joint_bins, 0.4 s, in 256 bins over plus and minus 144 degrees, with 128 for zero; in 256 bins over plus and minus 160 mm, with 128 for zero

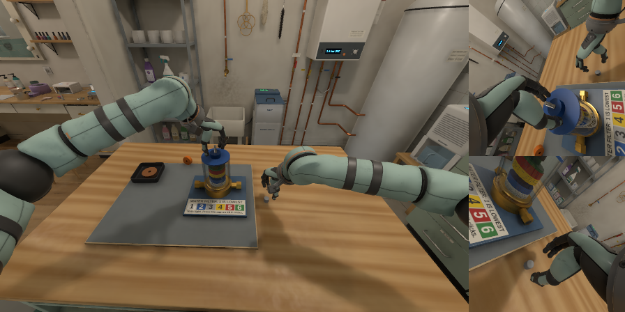R joints 83 55 -75 103 76 -70 75, 561 -103 53, 0 0 -100, 94 34 0, 44, tips 13 11 104, 18 67 105, 3 67 105. L joints 91 48 -57 85 106 -82 36, 595 74 192, 0 1 -100, -73 68 1, 44, tips 12 -11 105, 17 -68 106, 3 -68 106. Torso joints 237. Base. Head 1 28. Camera 157 3 487, 81 2 -59, 2 -100 0

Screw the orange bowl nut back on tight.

128 128 128 128 128 128 128 139 128 128 128 128 128 128 128 128 128 139 124 113 131 123 111 186 140 128 128 128 128 128 128 128 128 128 128 128 128 128 128 128
